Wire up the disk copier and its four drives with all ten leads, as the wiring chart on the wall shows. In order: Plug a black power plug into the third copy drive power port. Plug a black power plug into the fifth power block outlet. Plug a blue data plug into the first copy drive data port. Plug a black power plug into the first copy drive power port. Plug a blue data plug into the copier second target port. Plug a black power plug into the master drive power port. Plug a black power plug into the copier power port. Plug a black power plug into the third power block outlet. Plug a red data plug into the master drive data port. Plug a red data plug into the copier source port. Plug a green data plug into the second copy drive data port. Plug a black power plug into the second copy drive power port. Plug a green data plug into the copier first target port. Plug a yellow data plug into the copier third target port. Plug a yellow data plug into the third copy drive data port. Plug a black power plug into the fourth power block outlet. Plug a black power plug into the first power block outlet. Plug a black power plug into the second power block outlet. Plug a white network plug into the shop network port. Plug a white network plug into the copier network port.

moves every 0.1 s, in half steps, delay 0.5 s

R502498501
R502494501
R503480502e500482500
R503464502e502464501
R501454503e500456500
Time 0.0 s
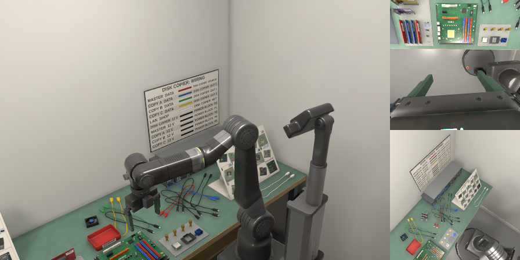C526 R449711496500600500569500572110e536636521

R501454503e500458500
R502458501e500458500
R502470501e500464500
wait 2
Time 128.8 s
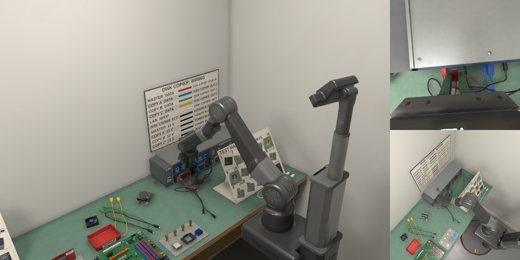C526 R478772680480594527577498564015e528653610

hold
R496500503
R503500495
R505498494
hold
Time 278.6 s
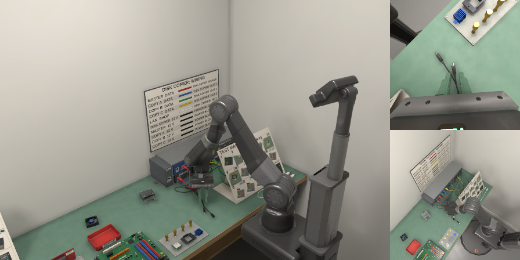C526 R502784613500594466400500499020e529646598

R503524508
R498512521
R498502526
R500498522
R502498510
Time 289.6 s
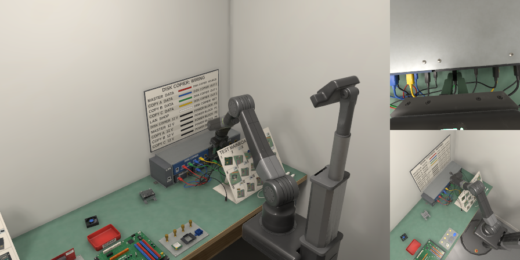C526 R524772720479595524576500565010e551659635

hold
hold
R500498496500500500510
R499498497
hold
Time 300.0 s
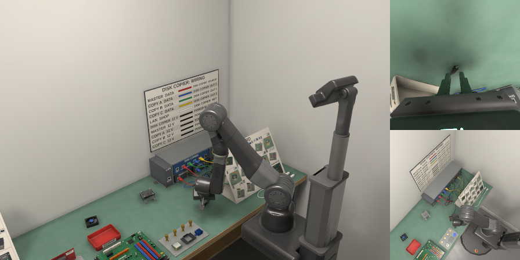C526 R505789624503588548400500506021e520649589

R504496502475500501500
R502496501473500500500
R502494501470500501500
R503492499468500501500
R503492499466500501500
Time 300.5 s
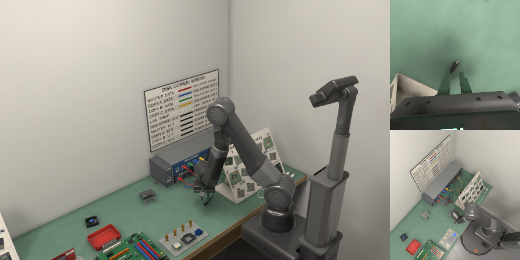C526 R505787625501597523400500506021e525645589

R502492501466500501500
R503492504466500501500
R503490504468500501500
R503490504470500502500
R502492501479500502500
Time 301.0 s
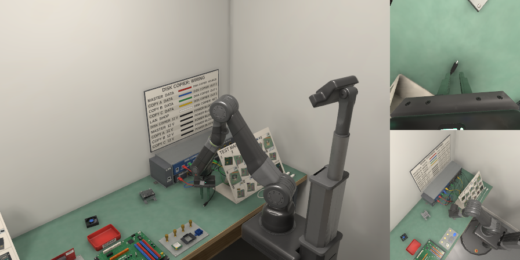C526 R505786626500600492400500506021e529644595

R503496499488500501500
hold
hold
hold
R499490497507514499500
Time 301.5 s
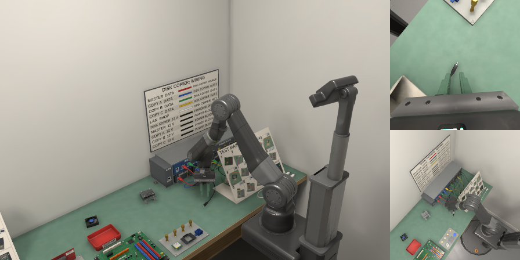C526 R505784627498594467400500506021e531648605

R498482495517528498500
R501478489522536496500
R499476488523540494500
R486474484524540492500
R472474476522536491500
R446478465514524494500
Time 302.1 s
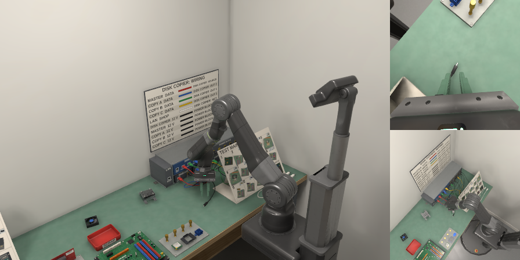C526 R505782626496595470401500513021e533645603

R426484460508510497500
R431500464
R456514477501498498500
R514524503501504498500
R565528527503512499500
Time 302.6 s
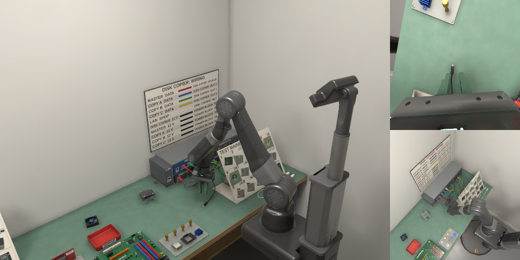C526 R500776622496600492411500546021e534639588

R585528535505514498500
R577524530505514498500
R548518516504510497500
R520510506
R504504500503502499500
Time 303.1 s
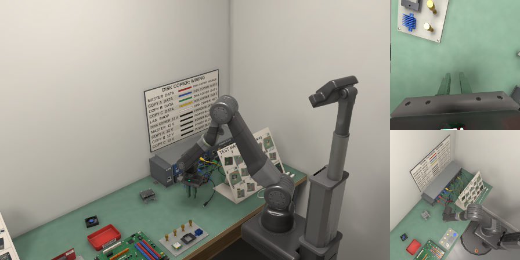C526 R491779617498600495414501550021e529642587

R503502499
hold
hold
hold
R505520503
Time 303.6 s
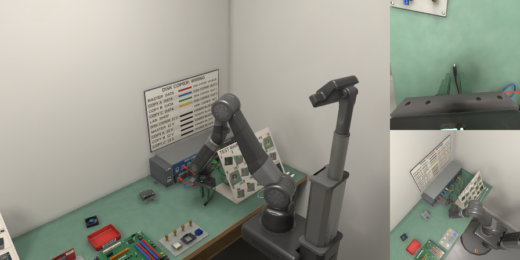C526 R504784623500600498418501558021e530642591

R508542506
R506550505503498499500
R504542505
R504526502
R503510499
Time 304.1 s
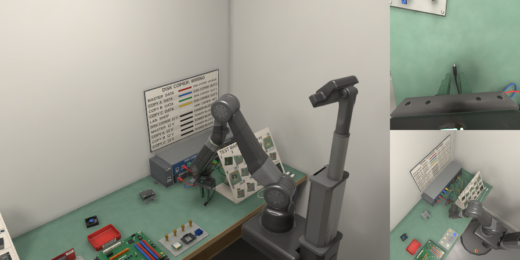C526 R505788623500600499419500558021e529643592

hold
hold
R502500501500500500479
hold
hold
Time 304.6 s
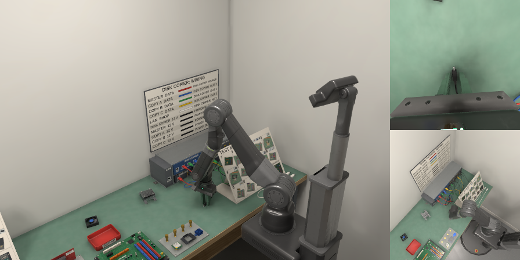C526 R506796624500600500418500557021e522650596

hold
hold
hold
hold
hold
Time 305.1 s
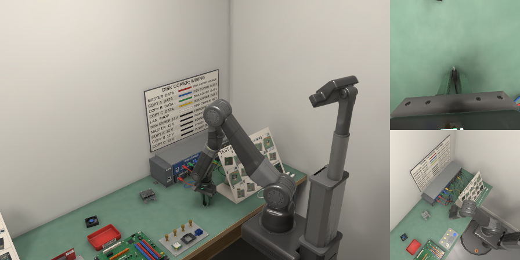C526 R506796624500600500418500557010e522650596

R490468502500504500500
R476438508500510500500
R459424519500520500500
R445426532499530502500
R454434546499540502500
R469442556500548500500
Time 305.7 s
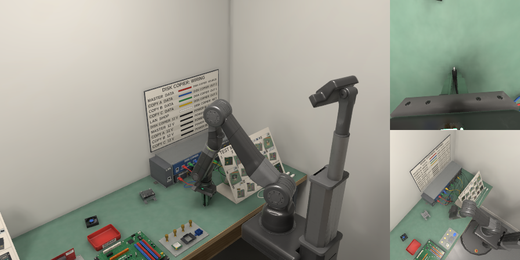C526 R505793624500600500419500558010e523649595

R476446560500550500500
R480448561500550500500
R488456563500550500500
R495464567500550500500
R502472571500550500500
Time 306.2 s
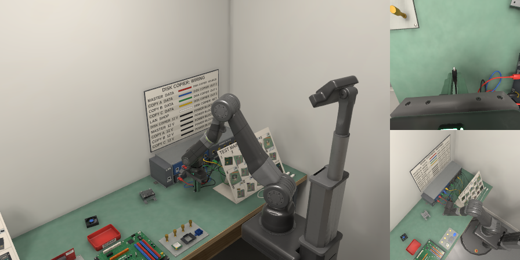C526 R493775635500600500441500581010e531642593

R511478575502550501500
R520486580502550501500
R527492583500550500500
R532496586501550498500
R537498586501548498500
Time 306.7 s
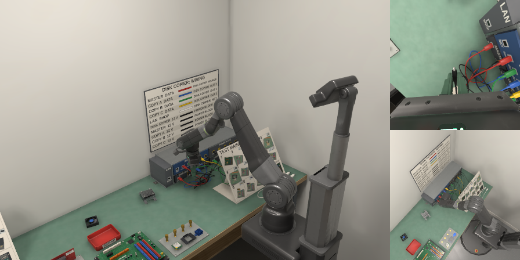C526 R490763655500600499490501600010e534643600

R546498586500546500500
R554500586502542501500
R563502582502536501500
R569502576500532500500
R573502573500528500500
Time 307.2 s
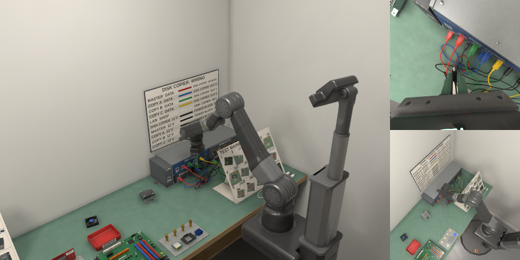C526 R499762678500600499537501593010e537648612

R572504571501526498500
R565502562503524499500
R553502550503518499500
R533500528500510500500
hold
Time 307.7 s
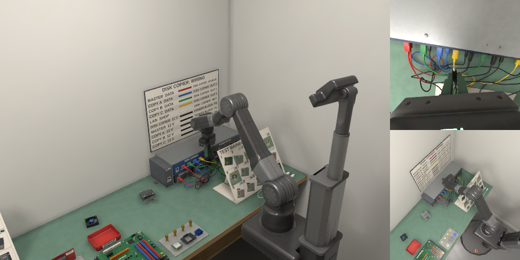C526 R515762698499600499562501578010e544654626

hold
hold
hold
hold
R499496497
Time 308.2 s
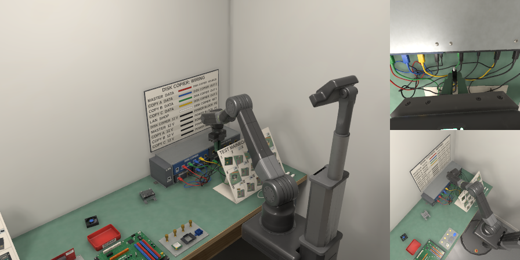C526 R527763710500600499573501569010e549658633

hold
R500498496
hold
R499498497
hold
R510500507500502500500
R526506524501504498500
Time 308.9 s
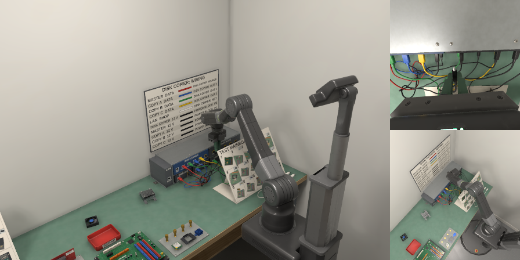C526 R527763709500600500573501569010e549658632

R542510540503506499500
R551514549502506501500
R542524549500506500500
R519538541
R501538528503500499500
R496522512
R496506503
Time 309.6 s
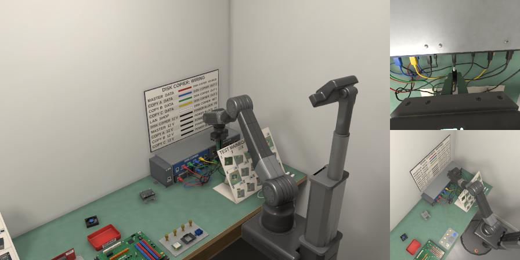C526 R533765716500600500575500566010e552662638

R498500499
hold
hold
R499498497
hold
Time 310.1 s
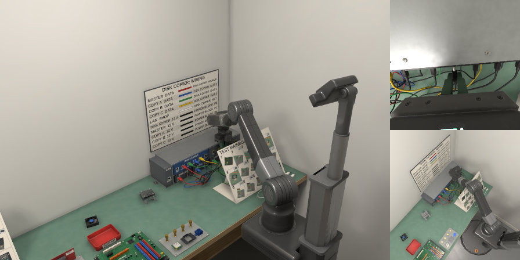C526 R537773724500600501576499565010e552670644

hold
R497498501497500501500
R494498504
R492498507
R491498509
R487498511
R486498515
R483498516
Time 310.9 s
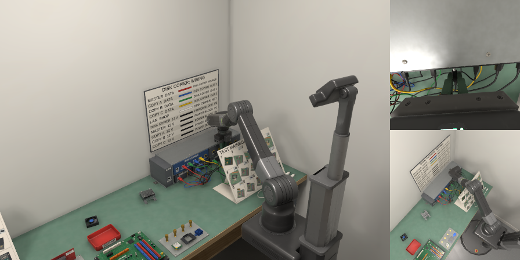C526 R536773725500600499576500565010e552671645

R483498516
R486498515
R487498511
hold
hold
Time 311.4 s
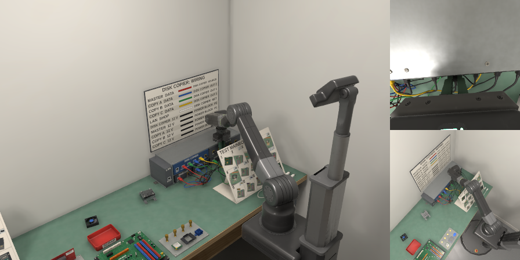C526 R534773727501600498576501565010e550675647

R496498503
R503498495
R504498493
hold
R501496494500500500500
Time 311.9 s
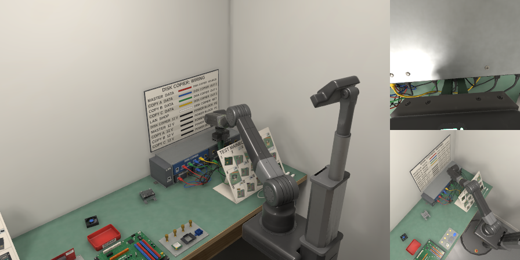C526 R533773728501600498576501565010e550677647

hold
R501496494500500500510
R500496496
R499496497
hold
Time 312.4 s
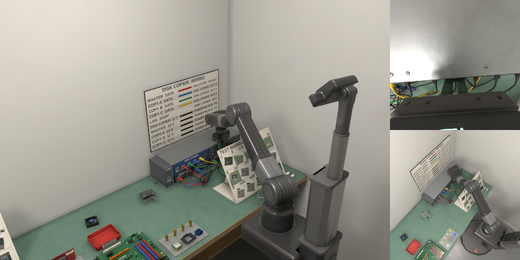C526 R533773728500600500576500565010e550674646

R499496497
hold
hold
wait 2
R501466494502506501504
R505432491504516505500
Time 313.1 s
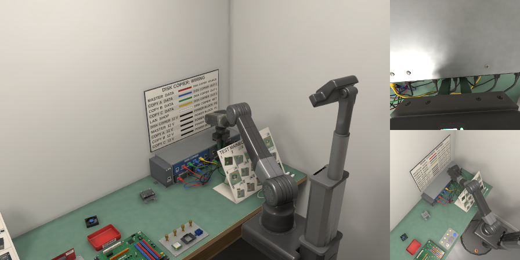C526 R533773728500600500576500565020e550674646

R510420485510530507500
R519430481514542507500
R535440489512548506500
R549448501509550505500
R563456512504550502500
R574460518502552501500
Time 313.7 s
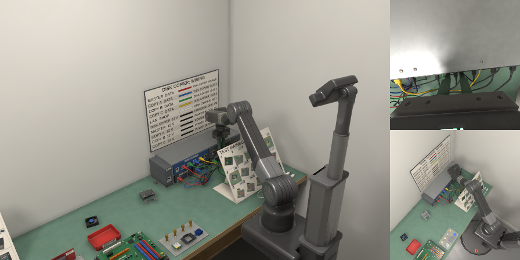C526 R534762727497600504584500555024e553665641

R578464520501552498500
R578464520501550498500
R576464519500550500500
R577462517500552500500
R577464517501552498500
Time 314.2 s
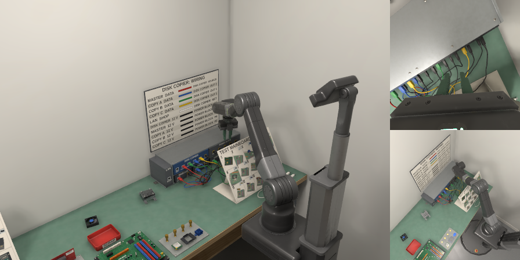C526 R547749727497599512599501515024e561655635

R576464519501550498500
R576464519500550500500
R574464513500548500500
R565462491500532500500
R555462463496512503500
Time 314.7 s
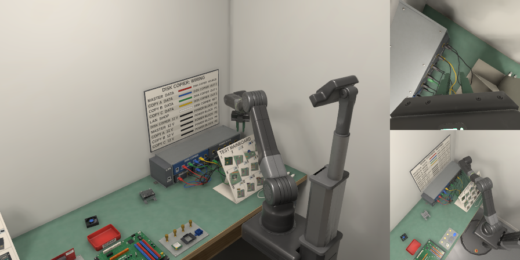C526 R568740733504599512594500466024e570655637

R550464433489492508500
R550470416482476513500
R556478409478474516500
R560490414477480515500
R560516423484490510500
